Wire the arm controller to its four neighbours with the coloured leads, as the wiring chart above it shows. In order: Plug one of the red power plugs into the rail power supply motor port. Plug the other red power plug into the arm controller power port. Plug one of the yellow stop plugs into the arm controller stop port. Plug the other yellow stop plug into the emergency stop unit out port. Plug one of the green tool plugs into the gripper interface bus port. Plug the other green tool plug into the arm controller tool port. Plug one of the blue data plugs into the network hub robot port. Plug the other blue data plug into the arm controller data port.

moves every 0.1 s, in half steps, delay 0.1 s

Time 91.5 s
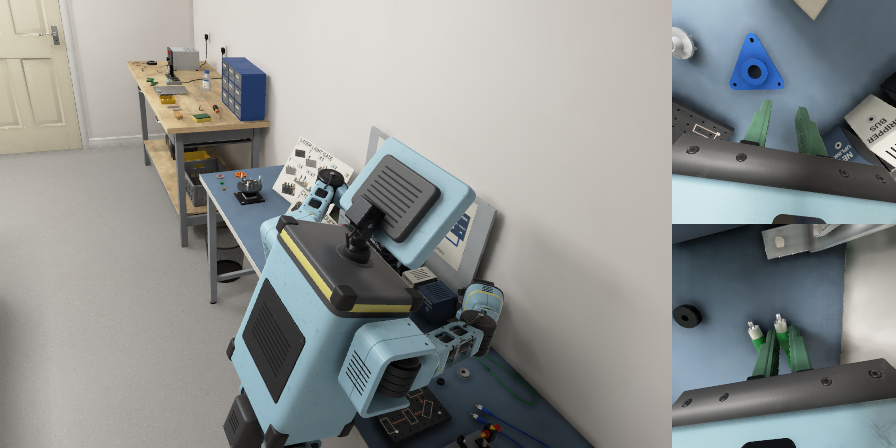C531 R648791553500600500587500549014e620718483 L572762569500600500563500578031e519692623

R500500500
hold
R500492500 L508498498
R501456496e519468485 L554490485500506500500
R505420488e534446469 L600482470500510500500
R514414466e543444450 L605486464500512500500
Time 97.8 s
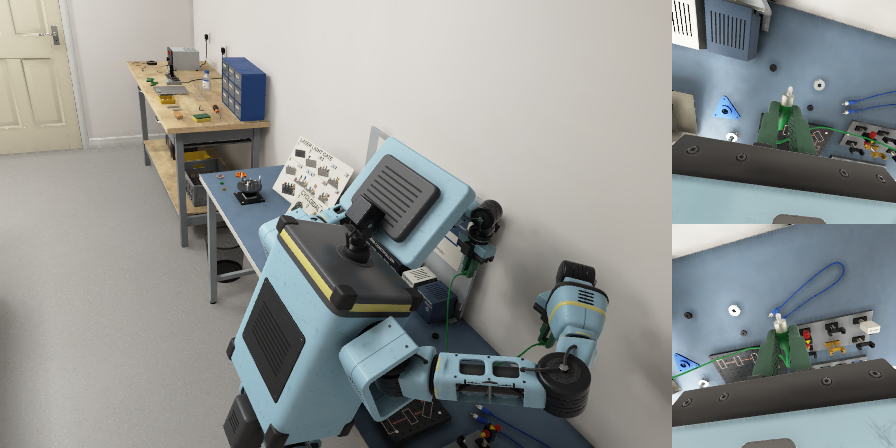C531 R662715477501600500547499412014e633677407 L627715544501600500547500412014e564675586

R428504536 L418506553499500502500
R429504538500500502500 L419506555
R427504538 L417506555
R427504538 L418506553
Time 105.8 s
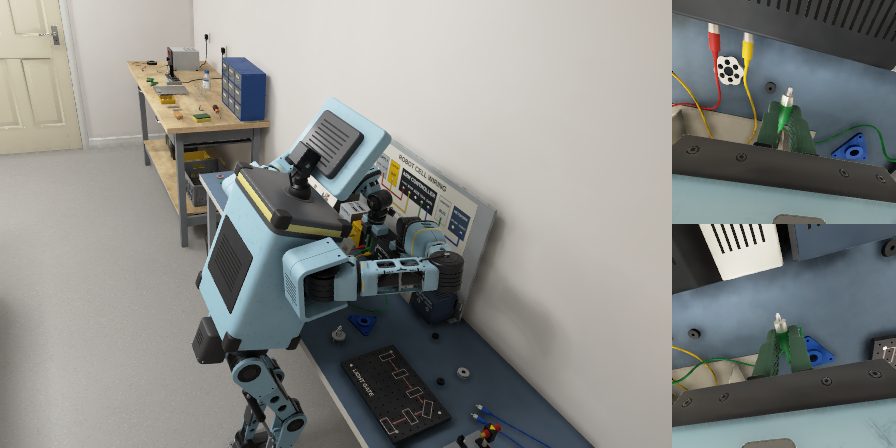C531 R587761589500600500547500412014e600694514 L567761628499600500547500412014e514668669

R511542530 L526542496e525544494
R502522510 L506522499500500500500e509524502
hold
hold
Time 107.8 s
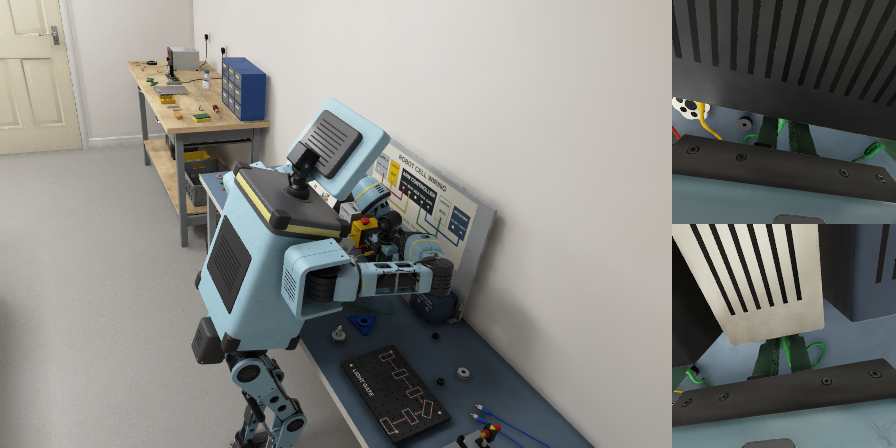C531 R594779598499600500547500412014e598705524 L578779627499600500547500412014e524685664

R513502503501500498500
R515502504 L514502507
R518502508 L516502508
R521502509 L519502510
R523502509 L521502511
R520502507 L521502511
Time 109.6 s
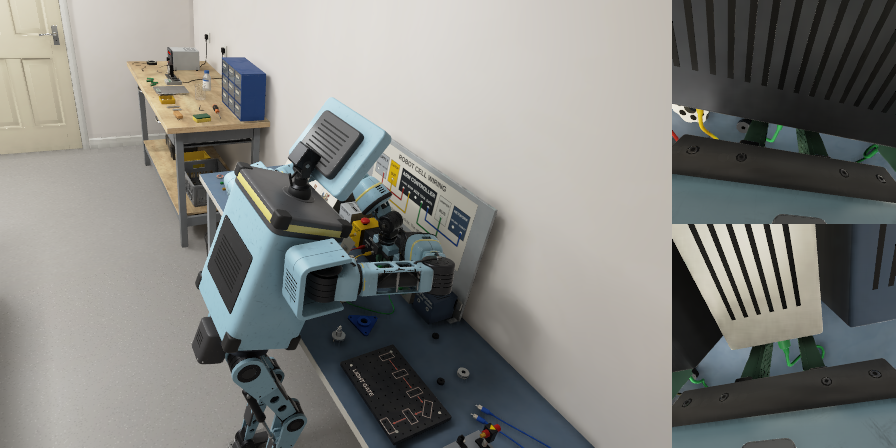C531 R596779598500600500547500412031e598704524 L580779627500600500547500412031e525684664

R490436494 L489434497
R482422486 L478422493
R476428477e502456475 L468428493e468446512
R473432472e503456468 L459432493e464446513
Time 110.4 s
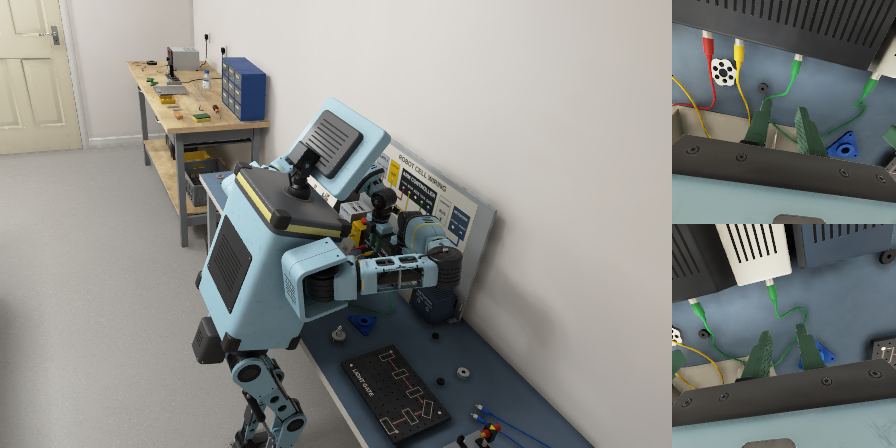C531 R588755591501600500547500412031e599690515 L569755625501600500547500412031e514667668

R502500501 L502500501
hold
hold
hold
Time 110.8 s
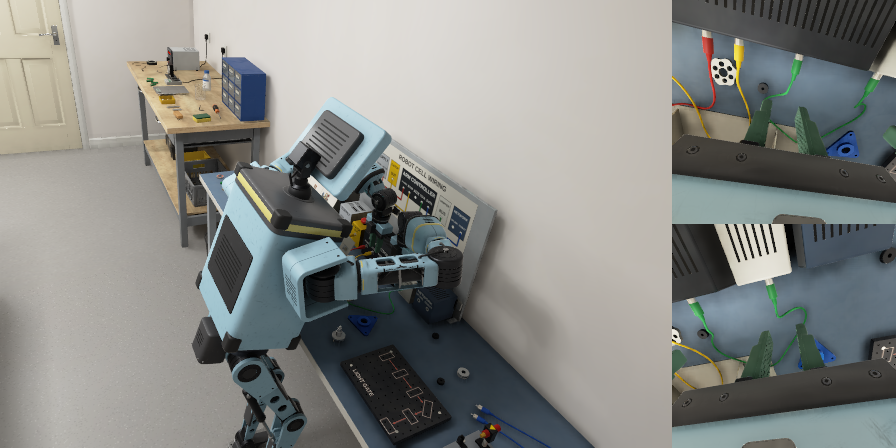C531 R588755591500600500547500412031e599690515 L569755625500600500547500412031e514668668

L500500500
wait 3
B500499500
B500497500
B500494500
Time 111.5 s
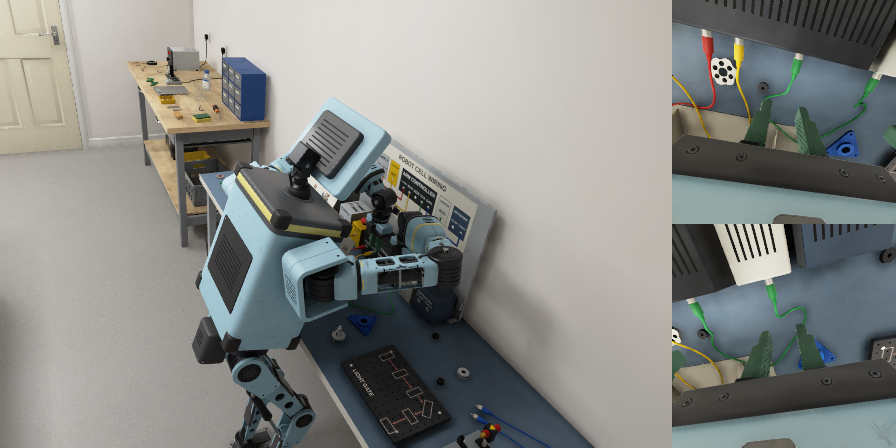C531 R588755591500600500547500412031e599690515 L569755625500600500547500412031e514668668

L500500498 B500491500
B500489500
B500488500
B500486500
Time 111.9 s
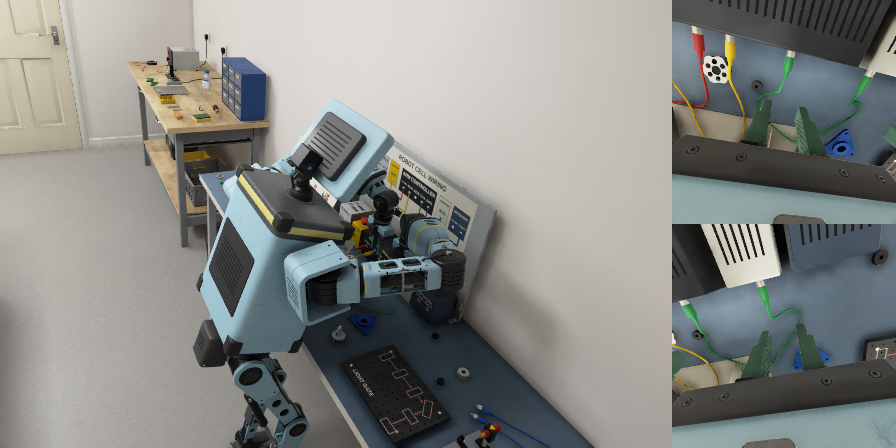C531 R590755587500600500547500412031e601690512 L571755621500600500547500412031e516668665

B500483500
B500481500
B500479500
B500477500
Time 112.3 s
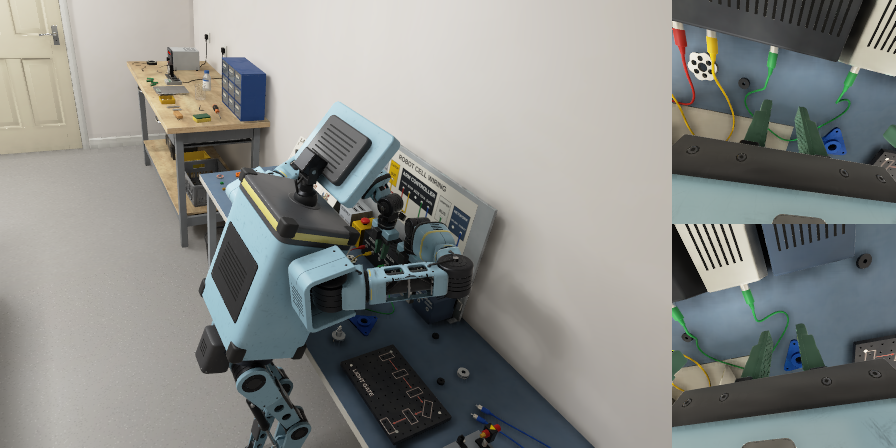C531 R594755581500600500547500412031e604690506 L574755615500600500547500412031e519668659

B500475500
B500473500
B500472500
B500470500
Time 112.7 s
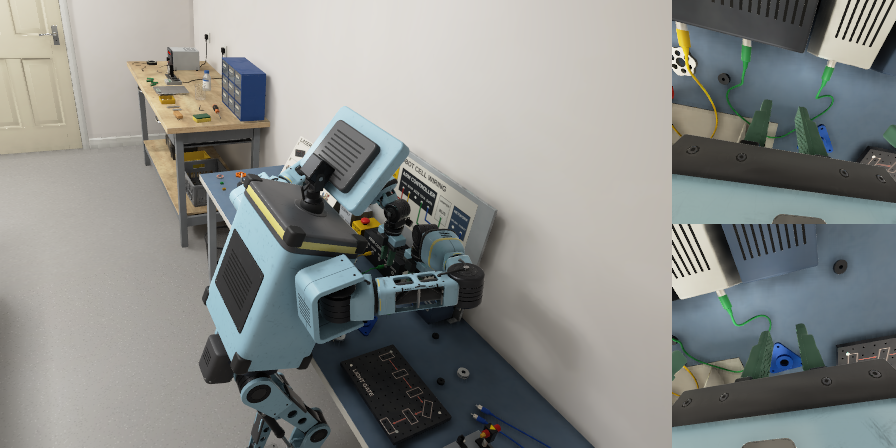C531 R599755571500600500547500412031e609690496 L580755605500600500547500412031e524668650

B500469500
B501467500
B501466500
B500464500
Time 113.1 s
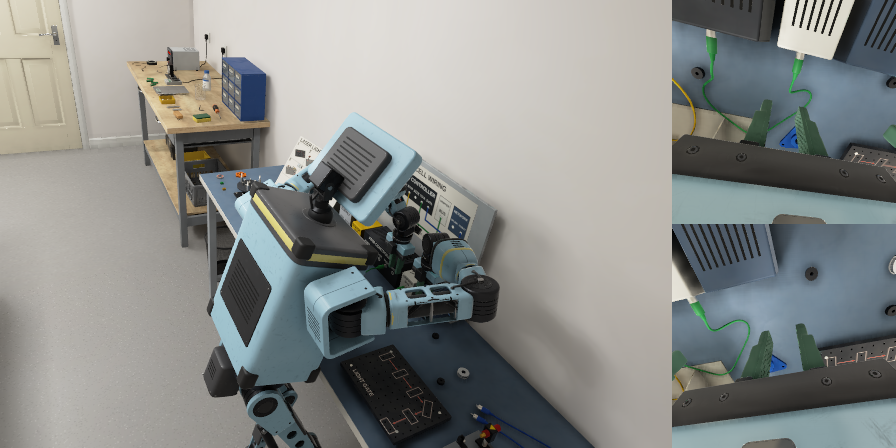C531 R605755559501600500547500412031e615690485 L586755593500600500547500412031e530668638

B500463500
B500462500
B500461500
B500461500
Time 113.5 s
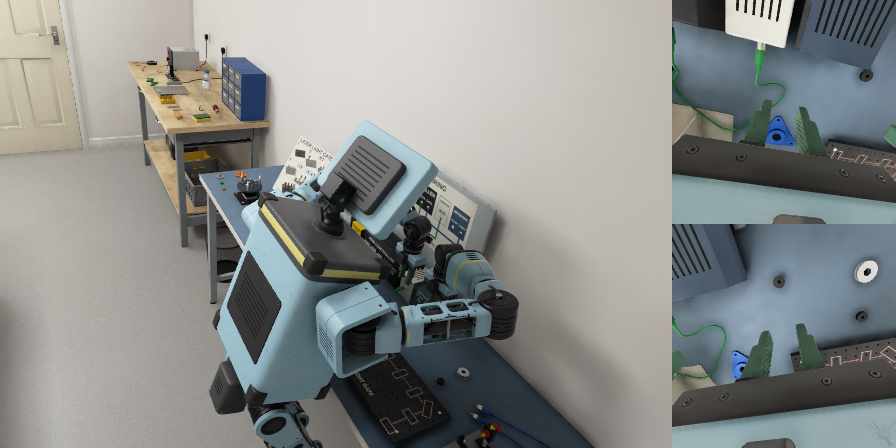C531 R613755545500600500547500412031e623690471 L594755579500600500547500412031e538668624

B500460500
B500460500
B500460501
B500459501
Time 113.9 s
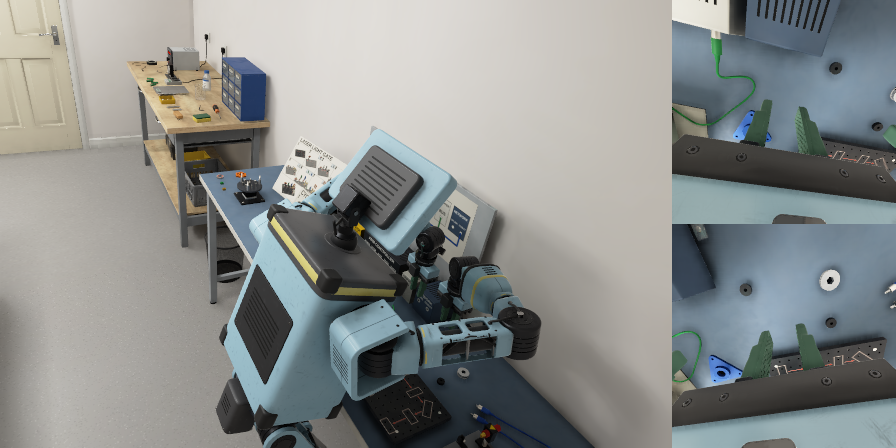C531 R621755529500600500547500412031e631690455 L602755563500600500547500412031e546668609

B500459500
B501459500
B501460500
B500460500
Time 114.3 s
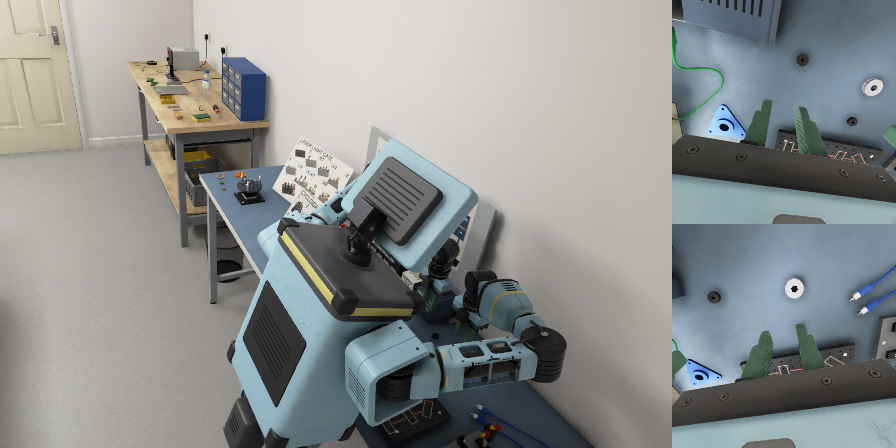C531 R629755514500600500547500412031e639690440 L610755548500600500547500412031e554668593

B500460500
B500460500
B500461500
B500462500
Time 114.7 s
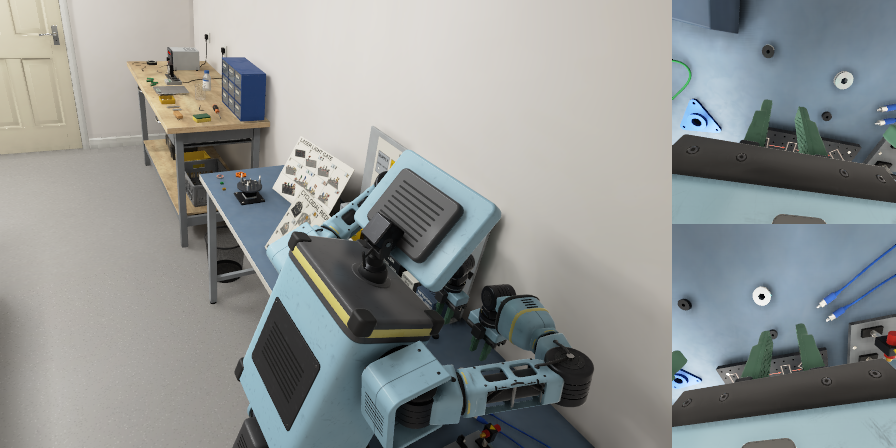C531 R637755499500600500547500412031e647690425 L618755533500600500547500412031e562668578

B500464500
B500465500
B500466500
B500467500
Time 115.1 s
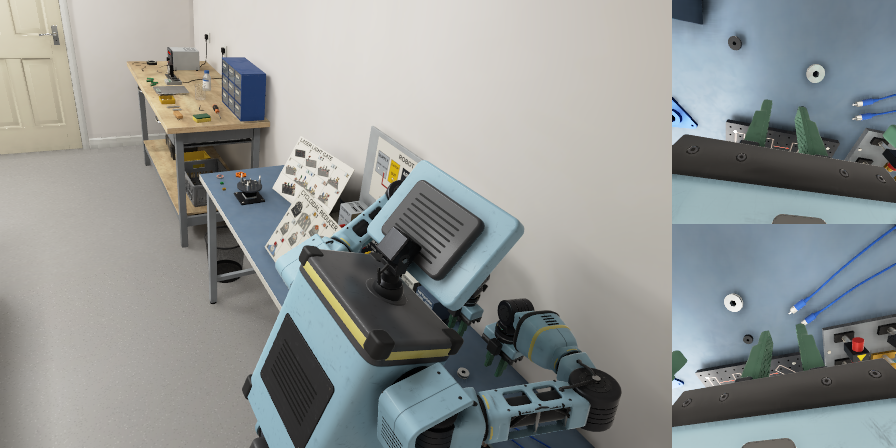C531 R644755485500600500547500412031e655690411 L625755519500600500547500412031e569668564

B500468500
B500470500
B500472500
B500474500
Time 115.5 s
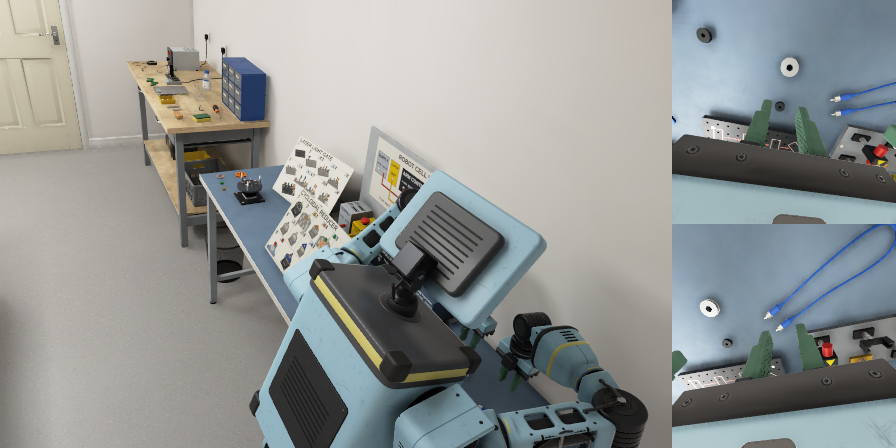C531 R651755473500600500547500412031e661690399 L632755507500600500547500412031e576668552

B500475500
B500477500
B501479500
B501481500
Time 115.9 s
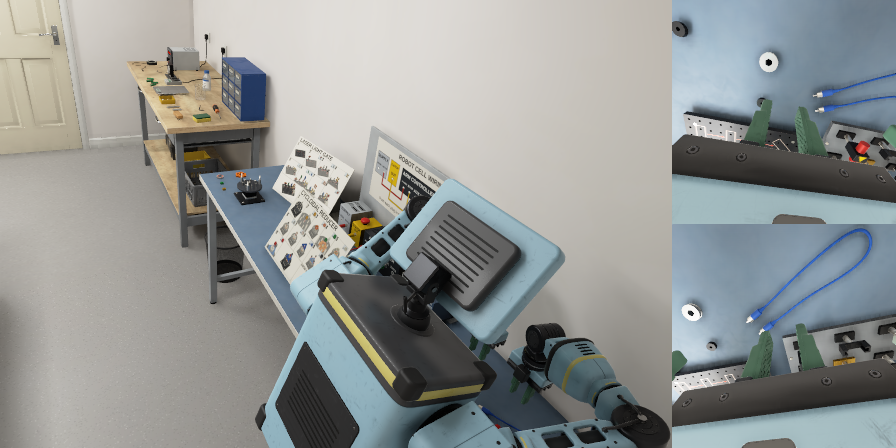C531 R656755464500600500547500412031e666690389 L636755498500600500547500412031e581668542

B500483500
B500486500
B500488500
B500490500
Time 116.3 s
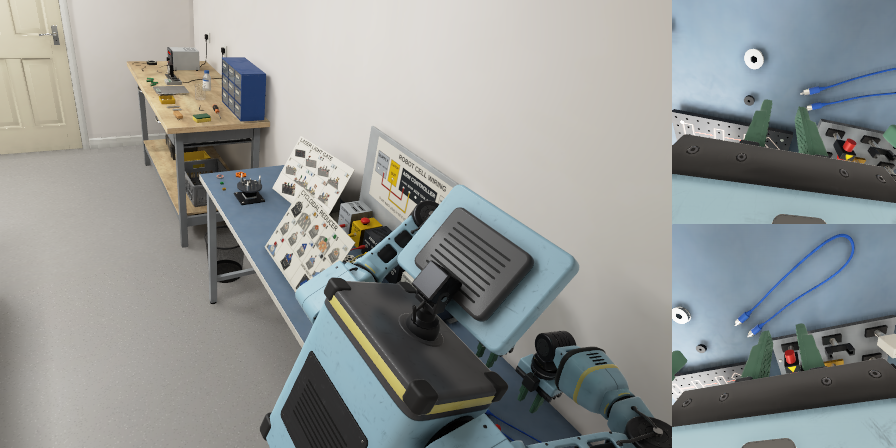C531 R659755458500600500547500412031e670690383 L640755492500600500547500412031e584668536

B500492500
B500494500
hold
hold
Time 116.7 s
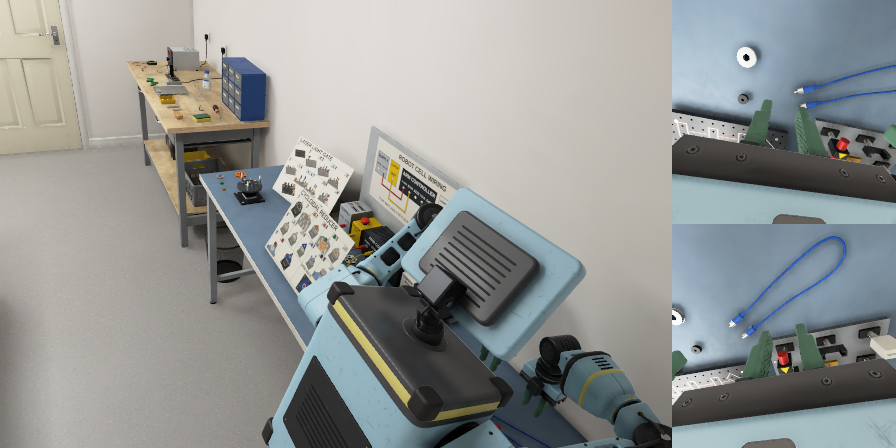C531 R661755455500600500547500412031e672690379 L641755489500600500547500412031e586668533

hold
hold
hold
hold
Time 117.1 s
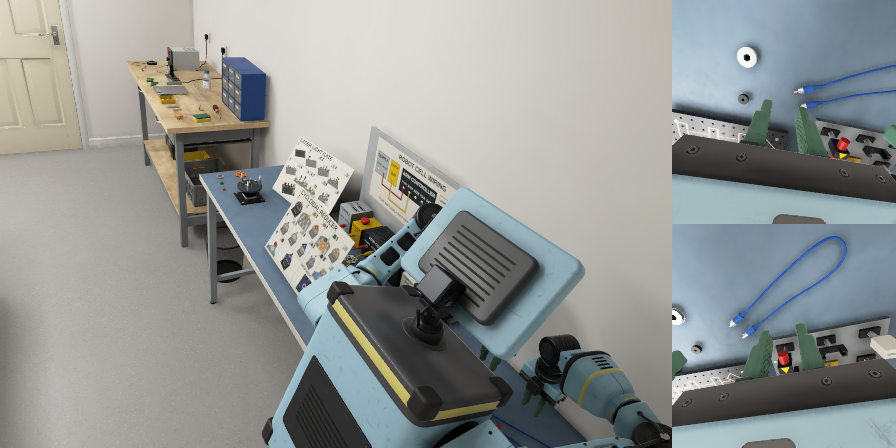C531 R660755455500600500547500412031e672690379 L641755489500600500547500412031e586668533

R491512514500462500500 L482504519500462500500
R481524531500426500500 L462510538500422498500
R476530539500410500500 L454512548500406498500e460498537
R478526538500410500500 L456510546500406498500e456516548
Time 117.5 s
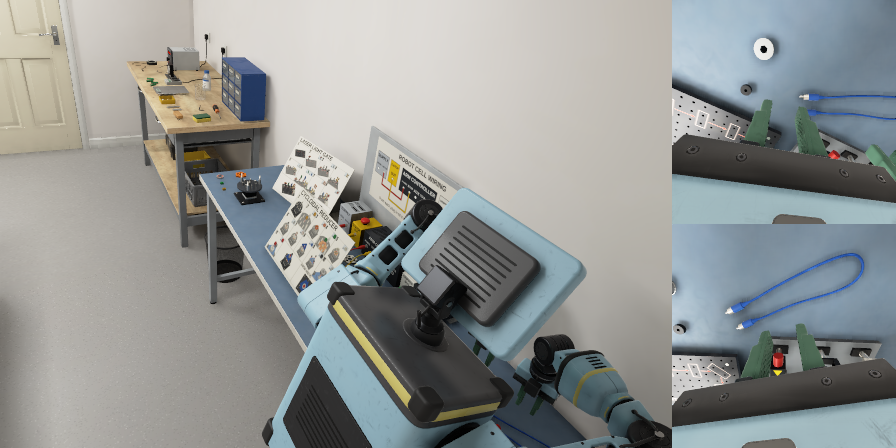C531 R658759459500600500575500434031e671693383 L636757494500600500575500434031e583666535

R479526534500410500500 L455510542500406500500e454520548
R477528534500408500500 L455512542500406500500e454522546
R478528536500410500500e489514540 L455512544500406500500e449528545
R478528536500410500500e487514540 L455512544502406500500e446528542
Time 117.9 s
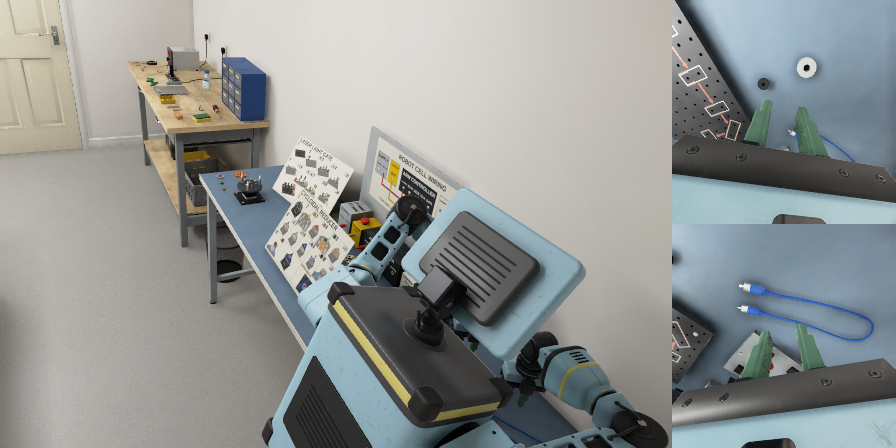C531 R653765467500600500600500495031e670697391 L627759504500600500600500498031e573670545

R478526536500408498500e487516538 L455510544501404498500e442534543
R477532534500410500500e487520538 L455514544500406498500e443532537
R480528536500410500500 L457512543500406498500e439538536
R481524533500416500500 L459508541502412500500e443530528
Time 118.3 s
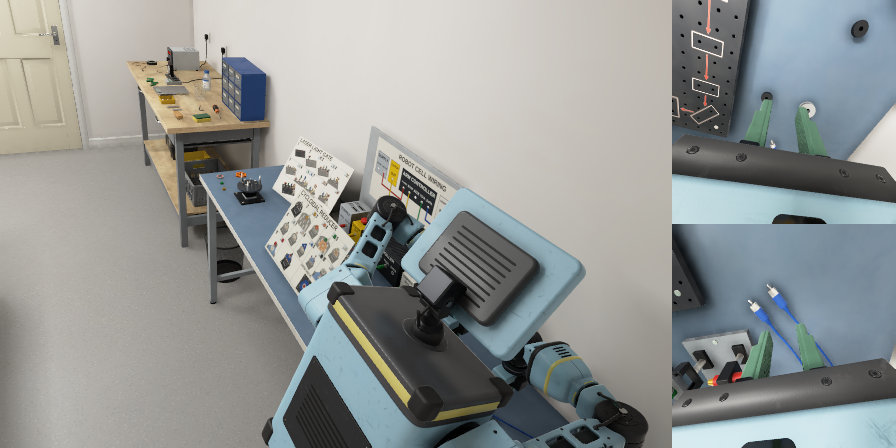C531 R648771475499600500581501558031e667701400 L617761513500600500578500563031e560677554

R486516520500448500500 L473508525500444500500
R496506507502480500500
L500502500
R501500498500500500500
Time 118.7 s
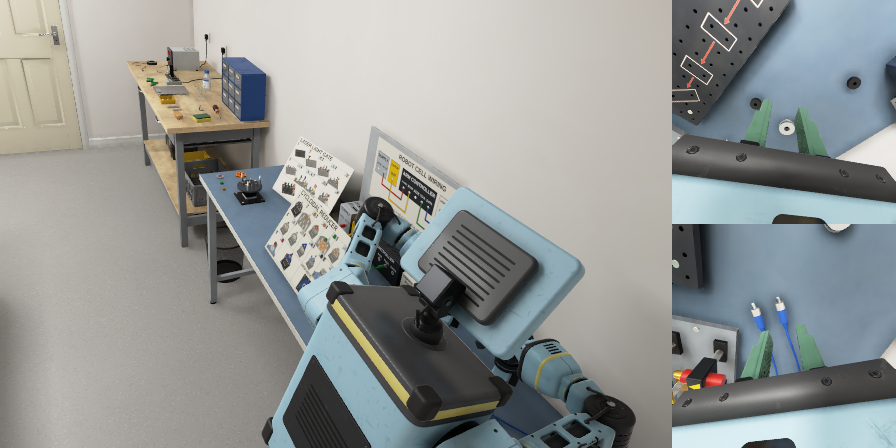C531 R646773478500600500559500581031e665703405 L613762518501600500552500585031e552681558

R500506500
R496536501500498500500
R496568499
R498568499500498500500
